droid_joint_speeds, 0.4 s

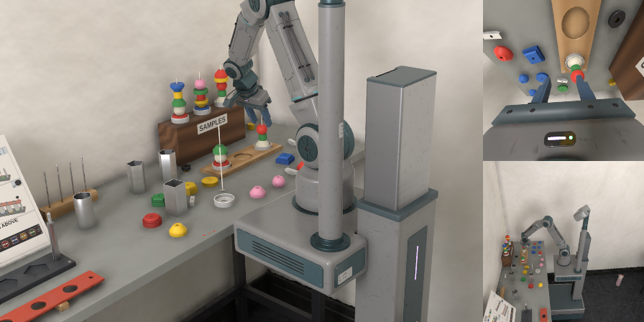R joints 6 25 -14 113 -29 37 -89, 500 -228 126, 3 -42 -91, 100 7 0, 50. Torso joints 499. Base. Camera -842 1127 789, 67 -63 -39, -70 -71 -5

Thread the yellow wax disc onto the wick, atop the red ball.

[-0.48, -0.26, -0.07, 0.46, -0.10, 0.15, 0.84, 0.55, 0.000, 0.000, 0.000, 0.000]
